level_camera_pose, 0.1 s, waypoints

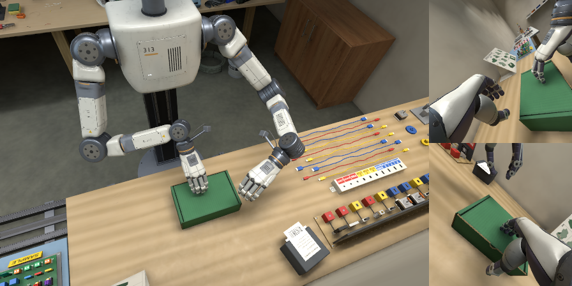R -4 919 479, 4 100 -7, 48 -8 -87, 88, tips 15 -5 124, 21 99 125, 4 98 125, -13 99 122, -27 97 106. L 168 832 397, -32 90 -29, 68 43 59, 33, tips 15 -23 124, 21 -71 125, 4 -71 125, -13 -72 122, -27 -74 109. Base. Camera 1002, 5 81 58, 100 -7 0
R499730370504600493548492413088t500500500i500500500m500500500r500500500l500500500 L542708349468590471568543559033t500500500i500500500m500500500r500500500l500500500 B500500500

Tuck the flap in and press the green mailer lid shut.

R499730370503600494548493413086t500501501m500495501l500502500 L541707341467585458558553562033t500501500
